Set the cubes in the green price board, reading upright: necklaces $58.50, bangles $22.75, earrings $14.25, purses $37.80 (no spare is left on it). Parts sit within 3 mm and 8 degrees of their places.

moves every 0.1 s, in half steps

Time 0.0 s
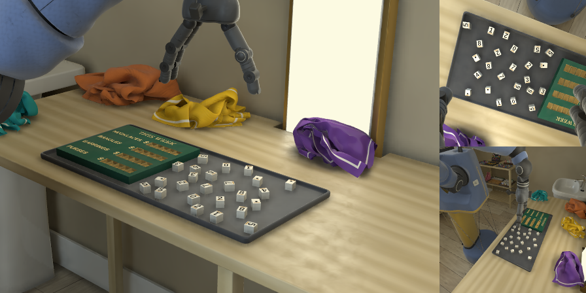C521 R497596590500600500409500541152t500408677i515590678m485590678e525479488

R498498498
B500505504
B499518514
B498534525
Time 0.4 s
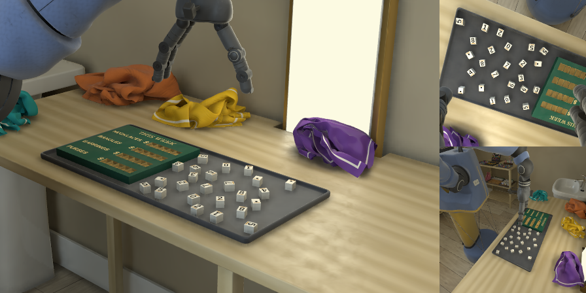C521 R491597596499600500408499538152t500408677i515590678m485590678e522479492

B497545533
B497548535
B497544533
B498532525
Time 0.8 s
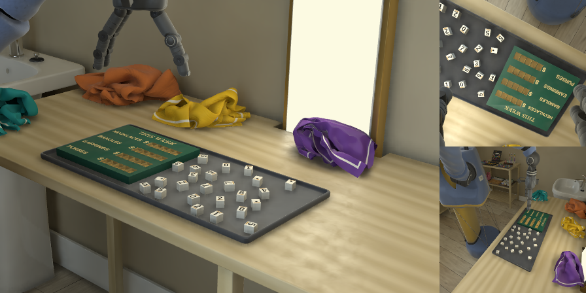C521 R459596616501600499404501529152t500408677i515590678m485590678e502479515

R510500492 B499517513
hold
hold
hold
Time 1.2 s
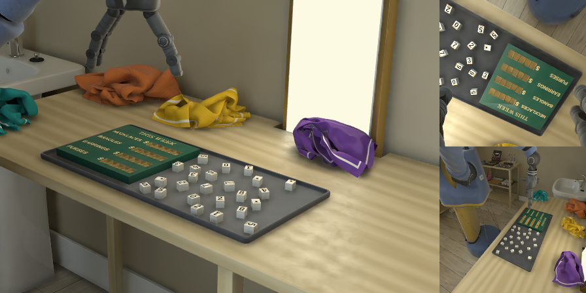C521 R458596617500600500404500528152t500408677i515590678m485590678e499480519

hold
hold
hold
hold
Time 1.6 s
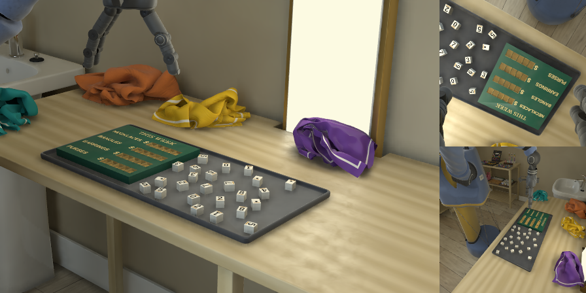C521 R456596618500600500404500528152t500408677i515590678m485590678e498479520

R515496486500492500500t500502500i500498500m500498500
R534494476500482500500t500511500i500489500m500489500
R555492463500472500500t500512500i500488500m500488500
R571494451500462500500t500511499i500489499m500489499
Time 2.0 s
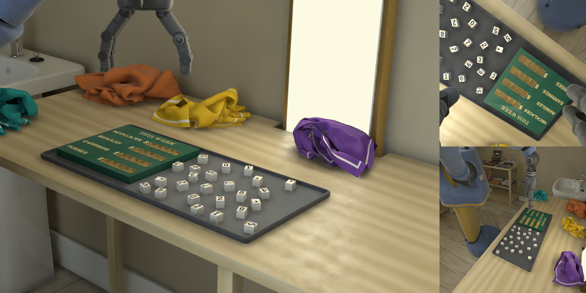C521 R466595612499600500401499512137t500419677i515579679m485579679e501481513

R582496445500456498500t500508499i500490499m500490499
R591498441500454498500t500506500i500489500m500489500e532542421
R595498440500452498500t500506500i500495500m500495500e532546421
R595498438500452498500t500506500i500495500m500495500e524544425
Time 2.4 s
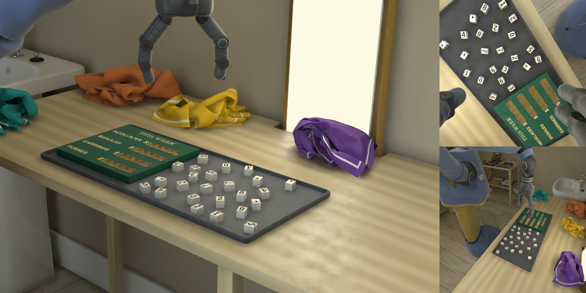C521 R486595599499600501403499477119t500427677i515569678m485569678e507490495

R589496441499454496500t500498500e515532431
R589496441499454496500t500498500e492500436
R590496443499454496500t500503500e461454445
R591494441499454496500i500496501m500496501e443430455
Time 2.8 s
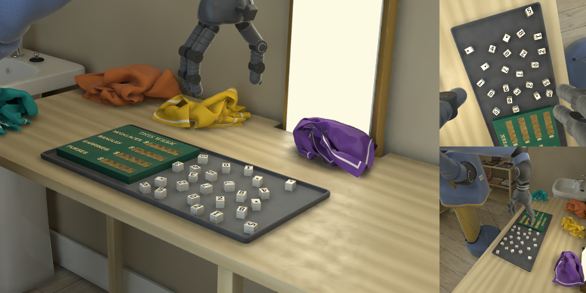C521 R506596587499600500417499445115t500429677i515567678m485567678e506490480

R586494444499458496500t500514501i500490501m500490501e457450462
R575494451499464496500t500502500i500501500m500501500e481484469
R557498463500472498500e493500479
R541498474500480498500
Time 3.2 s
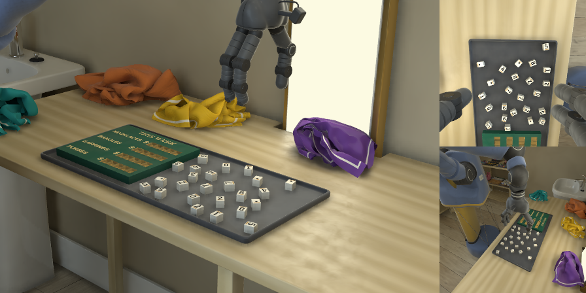C521 R522595577499600500433499426109t500433677i515565678m485565678e499483472

R517496486500488498500i500502500m500502500
R503494495
hold
hold
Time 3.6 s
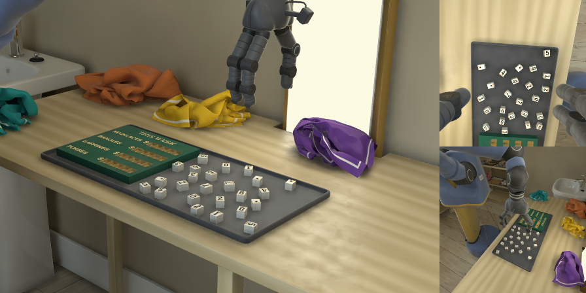C521 R523595576500600500436500423111t500432677i515566678m485566678e499483471

hold
hold
R494494499
hold
R496494499
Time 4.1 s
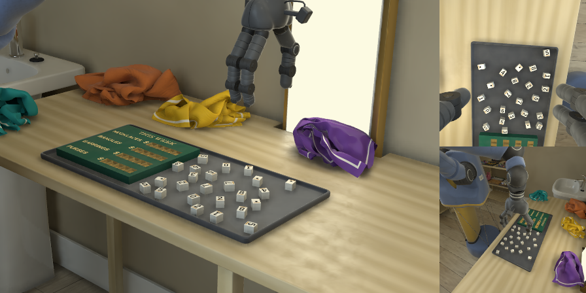C521 R523595577500600500436500423111t500432677i515566678m485566678e499483471

hold
hold
R495504495500502500500t500504500i500498500m500498500
R494510491t500512500i500490500m500490500
R495518487500502500500t500512500i500489500m500489500
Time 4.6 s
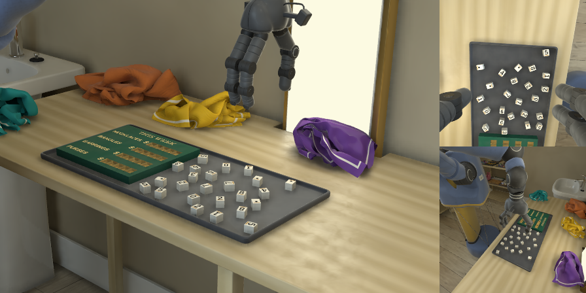C521 R523596576500600500435500424105t500436677i515564678m485564678e499484471

R494524483500504498500i500489500m500489500
R492530481500504498500t500504500i500488500m500488500
R491532479500504500500t500503500i500488500m500488500
R493534477500506500500t500504500i500488500m500488500
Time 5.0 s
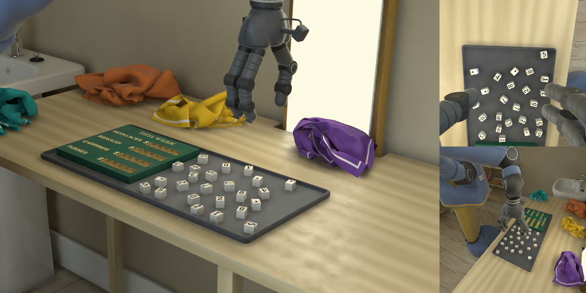C521 R522603572500600500433500426081t500445677i515549678m485549678e501488468

R491534477t500507500i500488500m500488500
R491532479500504500500t500511500i500488500m500488500
R491532479500506500500t500512500i500488500m500488500
R493532479t500512500i500487500m500487500
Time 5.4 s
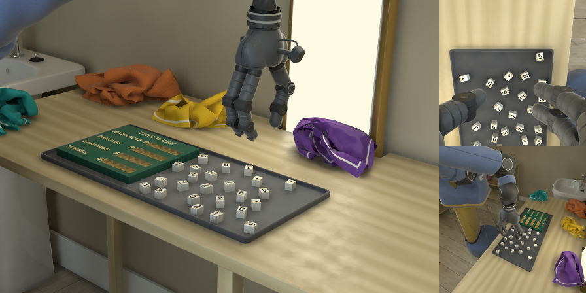C521 R521611568500600500430500428057t500456677i515535678m485535678e503493464

R493532479500504500500t500512500i500487500m500487500
R491534479500504500500t500512500i500494500m500494500
R491534477500504500500t500513500i500495500m500495500
R491532477500506500500t500503499i500497499m500497499
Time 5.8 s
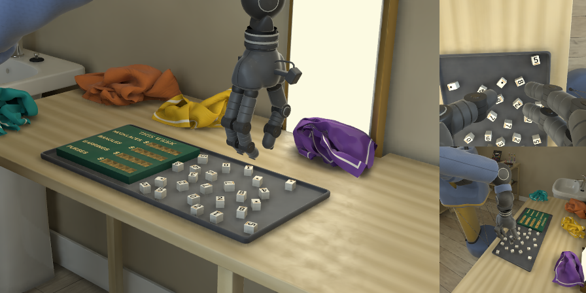C521 R520619563500600500428500430031t500470677i515525678m485525678e505497460

R493532479500506498500t500508497i500491497m500491497
R491534479500504498500t500503499i500498499m500498499
R491532479500504500500t500510498i500495499m500495499
R493532479500504500500t500514496i500492498m500492498
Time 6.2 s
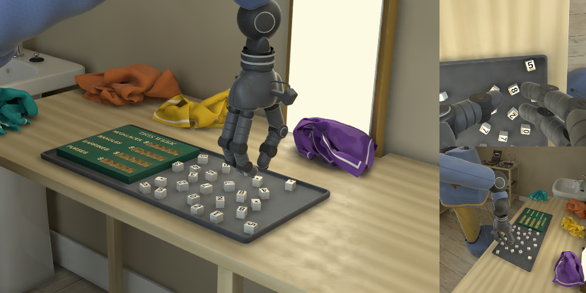C521 R518627559500600500425500433020t500477675i515519677m485519677e506501458

R493532477500504500500t500498501i500501501m500501501
R491532477500504500500t500495503i500505502m500505502
R493532479500506500500
R493534479500506500500
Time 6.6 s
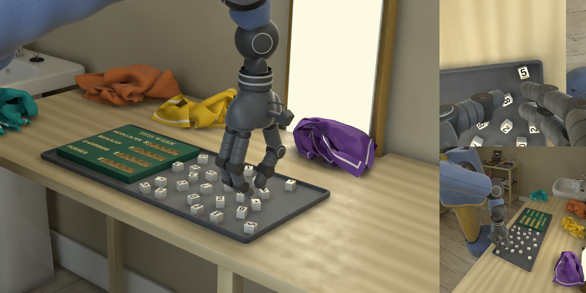C521 R517635554500600500423500436020t500477676i515520678m485520678e507504455

R491532479500504498500
R492528481500504498500
R493524485
R495518487500502500500
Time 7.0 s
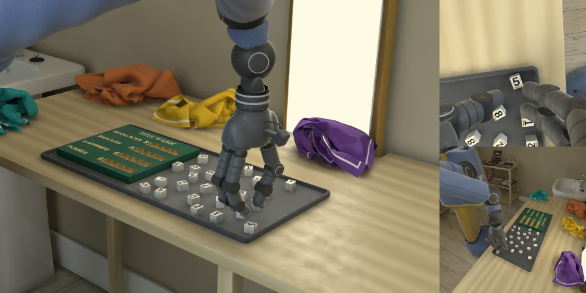C521 R516642550500600500421500438022t500477677i515521678m485521678e508506454

R496510491500502500500
R497504495
hold
hold
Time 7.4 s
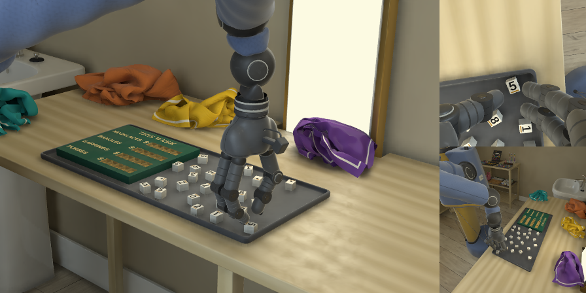C521 R516644549500600500421500439022t500477677i515521678m485521678e508507454

hold
R500498498t500503499i500498499m500498499
R502500498500498500500t500507498i500495499m500495499
R502502498t500503499i500498499m500498499
R500506498t500505498i500496499m500496499
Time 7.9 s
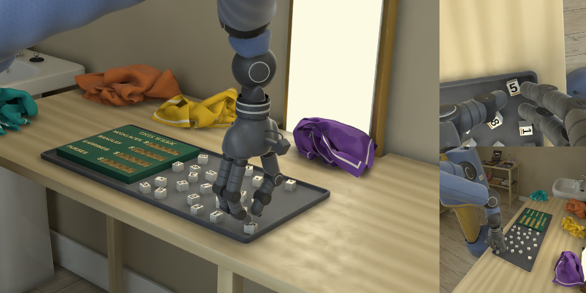C521 R517645549500600500421500438014t500481676i515518677m485518677e508507454

R498512498502500500500t500498501i500501501m500501501
R498516498i500501501m500501501
R498514498
R498508498
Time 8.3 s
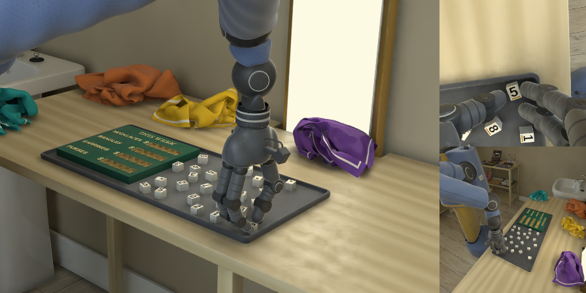C521 R517648549500600500421500438016t500480676i515519678m485519678e509509454

hold
hold
hold
Rt500505500i500495500m500495500
hold
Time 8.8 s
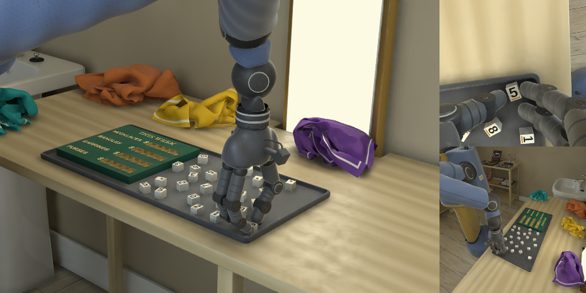C521 R517649549500600500421500438013t500482677i515517678m485517678e509509454

Rt500505500i500495500m500495500
Rt500501499i500499499m500499499
Rt500501499i500498499m500500499
Rt500503499i500497499m500498500
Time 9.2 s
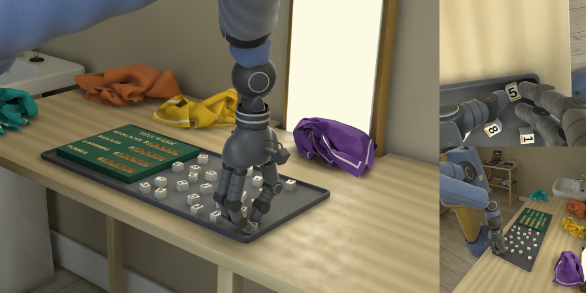C521 R517649549500600500421500438009t500483676i515516678m485514677e509509454

Rm500498500
R498492500
R498484500i500496499
R498476498
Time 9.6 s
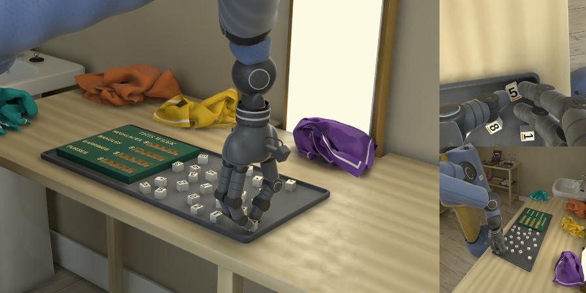C521 R517647549500600500421500438007t500484676i515516678m485513678e509508454

R490470508500494500500
R479466527500484500500
R466472551500474500500
R452482570498464500500
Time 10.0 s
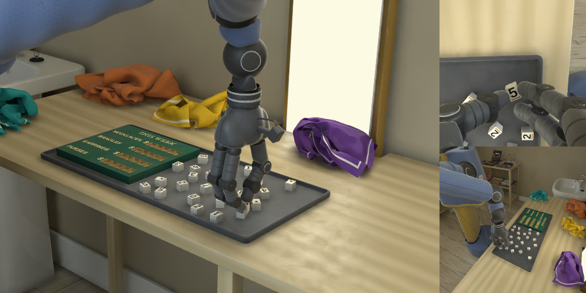C521 R513641555500600500429501430007t500484676i515515678m485513678e510508457

R449488575500462500500e536534562
R458494561500468500500
R464496549500474500500e529542541
R467496544500476502500e529550537
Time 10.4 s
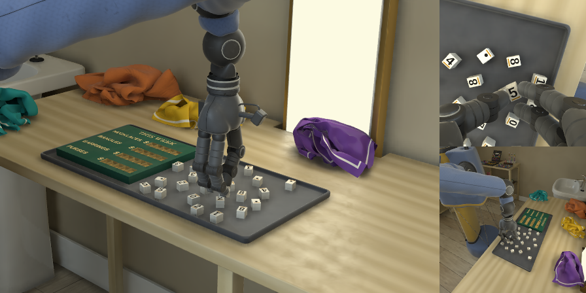C521 R503640570500600499450500413007t500484676i515515678m485513678e517515469

R467496546502476502500
R467496546502476500500
R467496546500476500500
R467496546500476500500e508500556
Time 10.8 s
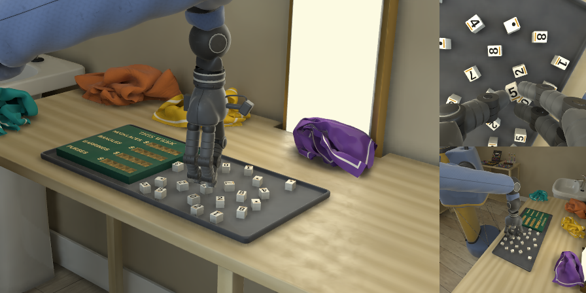C521 R496640580500600499467499406007t500484676i515515678m485513678e520516481

R469496546502476500500e506500548
R468496548502474500500
R462496558502470502500
R455496565502466502500
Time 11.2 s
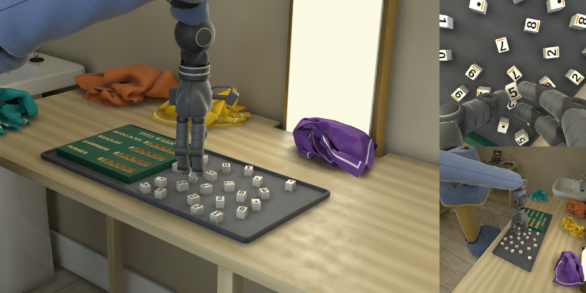C521 R489640592500600500488500401007t500484676i515515678m485513678e518510496

R451496572500462500500
R443496584500456500500
R437498594502452502500
R441500587502456502500
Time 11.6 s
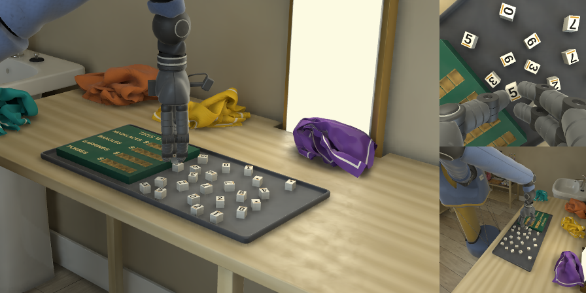C521 R476641611501600499521499402007t500484676i515515678m485512678e511499521

R451500574502462502500
R463498555502470502500
R475498536502480502500
R487498515502490502500
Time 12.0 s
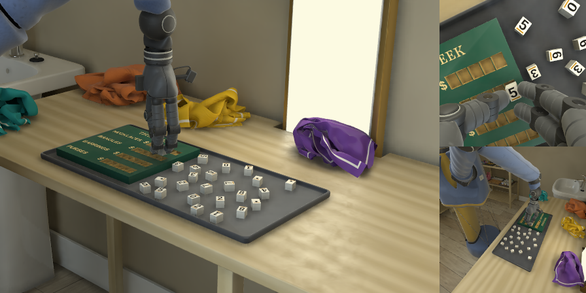C521 R470641621501600499539499408007t500484676i515515678m485512678e505494537

R495498503
hold
hold
R496500499502504500500
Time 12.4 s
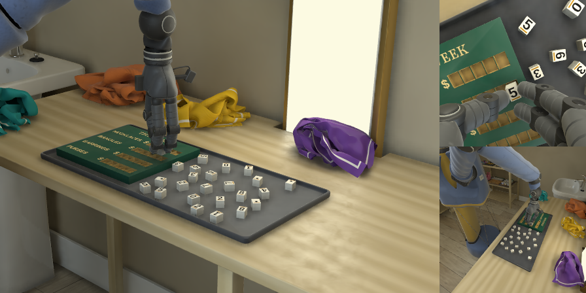C521 R469642622500600500540500408007t500484676i515515678m485512678e505495538

R495504497502508500500
R497508497
R498510498
R498510498
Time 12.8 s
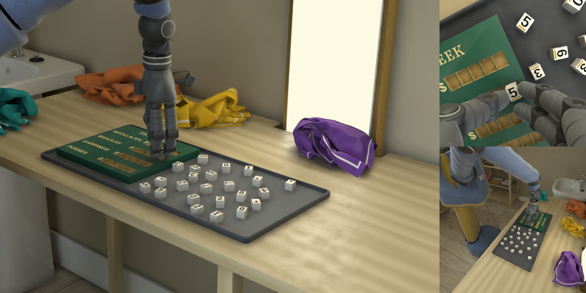C521 R469644622500600500537500407007t500484676i515515678m485512678e506496538

R498508498
hold
hold
hold
R498498498t500501500i500498499
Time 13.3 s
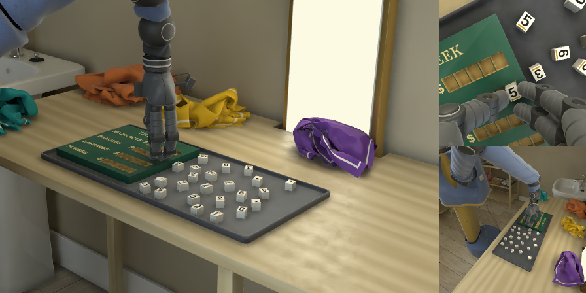C521 R469645622500600500537500407007t500484676i515515678m485512678e506497539

Rt500499500i500499500
Rt500498500i500502500m500502500
Rt500497500i500503500m500503500
Rt500497500i500504500m500505500
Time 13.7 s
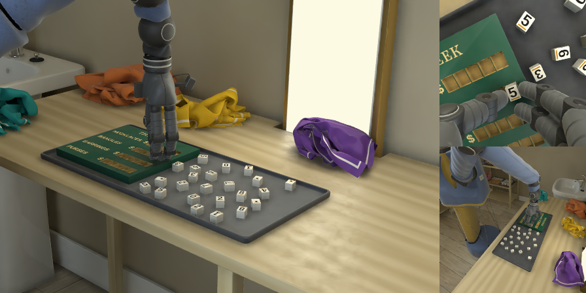C521 R469645622500600500537500407010t500482677i515517678m485514677e506497539

Rm500505500
hold
Rt500499500
R498494498
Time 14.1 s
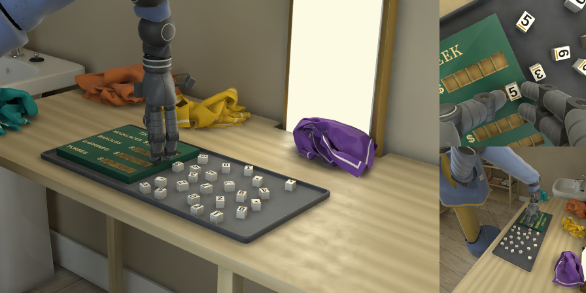C521 R469645622500600500537500407017t500480677i515520679m485518678e506497539

R498490498
R498482498
R498474498
R504474491500508500500
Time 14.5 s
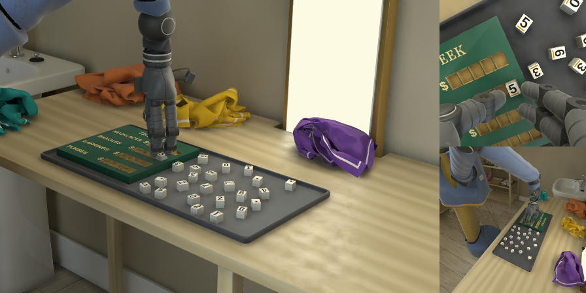C521 R469641621500600500536500407017t500479677i515520679m485519678e505495537

R517484476500520500500e520514463
R537492455500536500500m500501501
R555496435500550500500
R564498420500562500500
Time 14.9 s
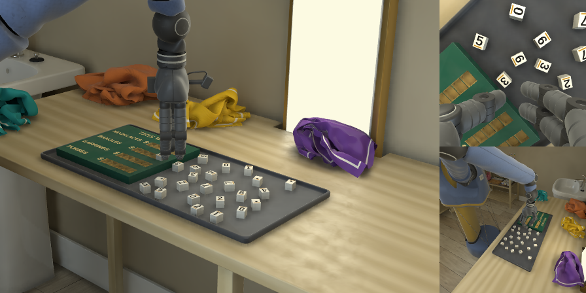C521 R479640611500600501507501400018t500479677i515520679m485520678e511499523

R570500411498570500500
R569504413498570498500
R561510425498562498500e532566403
R550512438498550498500
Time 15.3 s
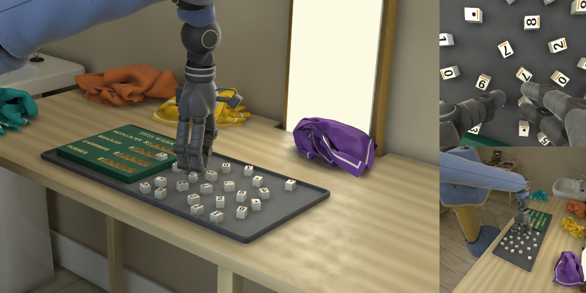C521 R492642595499600501463501407018t500479677i515520679m485520678e519512498

R537512453498536498500
R523508472497522497500
R508502488497510497500
hold
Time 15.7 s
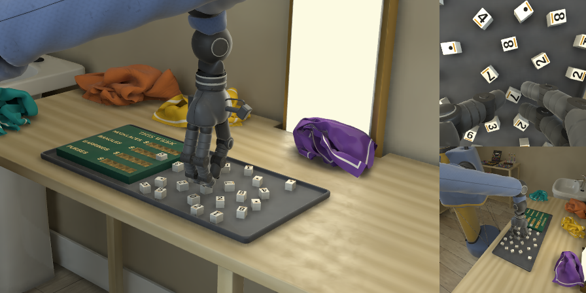C521 R498644588500600500447500415018t500479677i515520679m485520678e522518490

hold
hold
hold
R500498498t500496500i500503500m500503500
R500500498i500504500m500504500
